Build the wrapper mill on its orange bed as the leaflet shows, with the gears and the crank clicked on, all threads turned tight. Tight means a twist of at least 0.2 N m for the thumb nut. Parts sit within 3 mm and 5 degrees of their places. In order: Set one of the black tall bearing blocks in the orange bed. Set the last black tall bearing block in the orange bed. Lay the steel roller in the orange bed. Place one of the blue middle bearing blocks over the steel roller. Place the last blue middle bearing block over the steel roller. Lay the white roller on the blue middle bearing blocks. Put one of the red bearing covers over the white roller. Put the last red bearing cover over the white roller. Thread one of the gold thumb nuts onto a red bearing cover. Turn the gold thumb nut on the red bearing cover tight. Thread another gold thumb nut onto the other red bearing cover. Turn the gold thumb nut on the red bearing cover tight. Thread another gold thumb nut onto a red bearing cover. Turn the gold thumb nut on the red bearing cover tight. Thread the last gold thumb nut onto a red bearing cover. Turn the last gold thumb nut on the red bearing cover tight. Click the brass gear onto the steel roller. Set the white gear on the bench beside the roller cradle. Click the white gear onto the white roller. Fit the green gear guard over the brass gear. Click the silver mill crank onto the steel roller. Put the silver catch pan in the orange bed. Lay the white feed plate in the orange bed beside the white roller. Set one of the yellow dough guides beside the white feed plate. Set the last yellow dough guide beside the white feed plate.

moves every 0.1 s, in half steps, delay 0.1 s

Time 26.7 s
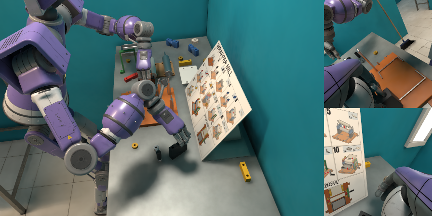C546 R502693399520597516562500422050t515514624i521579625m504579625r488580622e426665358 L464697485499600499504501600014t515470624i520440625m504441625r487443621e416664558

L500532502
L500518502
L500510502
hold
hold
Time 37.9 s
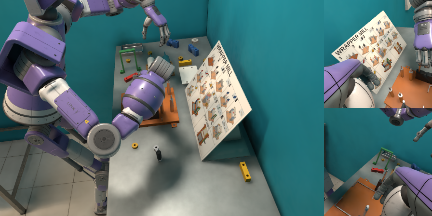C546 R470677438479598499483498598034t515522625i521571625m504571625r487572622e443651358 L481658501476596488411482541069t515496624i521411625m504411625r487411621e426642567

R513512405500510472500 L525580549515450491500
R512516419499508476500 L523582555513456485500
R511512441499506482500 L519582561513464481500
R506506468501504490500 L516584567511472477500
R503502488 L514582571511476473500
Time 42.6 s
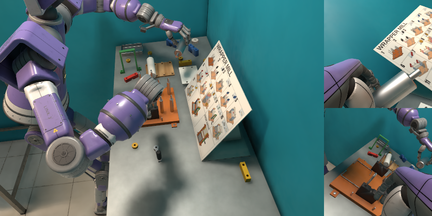C546 R474679418500600500490500600034t515522625i521571625m504571625r487572622e428643343 L513673521546588491422545544033t517478624i521430625m504430626r487430621e409639576

L502446460519550489500
L490452457523554491500
L482458455522556493500
L477462453524558493500
L476464455524556495500
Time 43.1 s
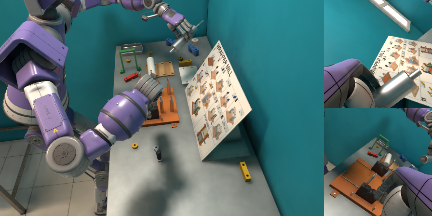C546 R474679418500600500490500600034t515522625i521571625m504571625r487572622e428643343 L512659508547587483459538583033t517478624i521430625m504430626r487430621e419631574

L476464457526554495500e547488481
L476462457526554495500t500462485e551484477
L476462457526556495500e556484471
L476462455524556495500e558482465
L476466457524554495500e558478461
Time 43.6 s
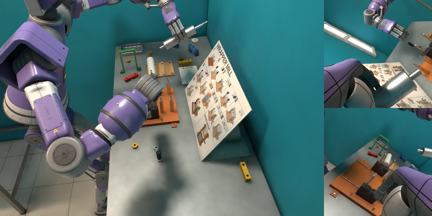C546 R474679418500600500490500600034t515522625i521571625m504571625r487572622e428643343 L507651498543589481503519598033t516478624i521430625m504430626r487430621e430629569

L474468455526554495500e558476457
L472478454524556497500e557476455
L468488456524556499500
L462500458522554503500
L456514458522552505500
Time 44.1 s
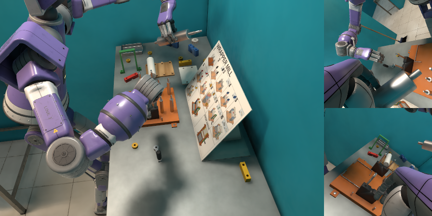C546 R474680418500600500490500600034t515522625i521571625m504571625r487572622e428643343 L499645485535592482555496584033t516478624i521430625m504430626r487430621e446623556

L450530455522554509500
L444544455523554513500
L440558457523554515500e535512444
L436568456521554517500e531518442
L434574456521552519500t499462485r501504499e527528437
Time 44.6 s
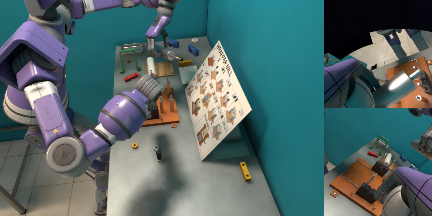C546 R474680417500600500490500600034t515522625i521571625m504571625r487572622e428643343 L486655475519597487586490550033t516478624i521430625m504430626r487430621e454624544

L434576456519550519500e528520433
L446580463517542515500e521514443
L459584474513532513500e513522453
L477592487506518506500e502538470
L492592496502506502500e493544486
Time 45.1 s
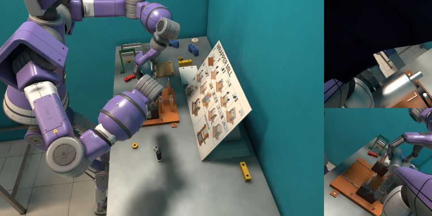C546 R474679417500600500490500600034t515522625i521571625m504571625r487572622e428643343 L469679466500600499600500509033t514478624i521430625m504429626r488429621e460632528

L498580500e490538493
L500560500t503462485m500513495e492528496
L500532500e496514500
hold
hold
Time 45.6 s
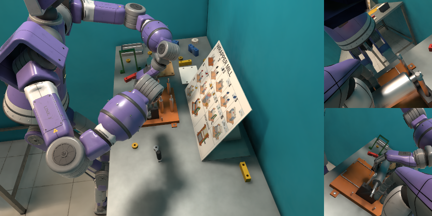C546 R474680418500600500490500600034t515522625i521571625m504571625r487572622e428643343 L469695465500600500600500508033t514478624i521430625m504429626r488429621e459639526

hold
hold
hold
L500498500498500500500
L498500500498498500500
L498504500498496500500
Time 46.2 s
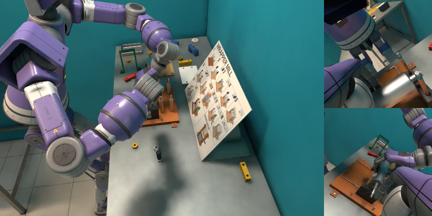C546 R474680417500600500490500600034t515522625i521571625m504571625r487572622e428643343 L469695465501600499600500508033t514478624i521430625m504429626r488429621e459639526

L498506498
L498506498
L498508498t504462485i500522493
L500508500
L500508500
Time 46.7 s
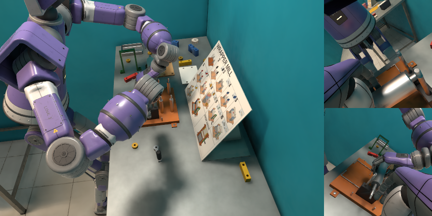C546 R474680417500600500490500600034t515522625i521571625m504571625r487572622e428643343 L469698465500600498600500510033t515478624i521430625m504429626r488429621e458640527

L500506500
L500506500
L500508502
L500508502
L500508500
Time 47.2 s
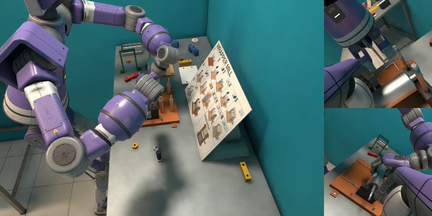C546 R474680418500600500490500600034t515522625i521571625m504571625r487572622e428643343 L469701465501600498600500510033t515478624i522430625m504430626r488429621e458642526

L500508500
hold
L500500500
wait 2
Rt500499500i500502500m500499500
Rt500492501i499510502m500491494r500495498
Rt500480501i497522501m501476477r501481486
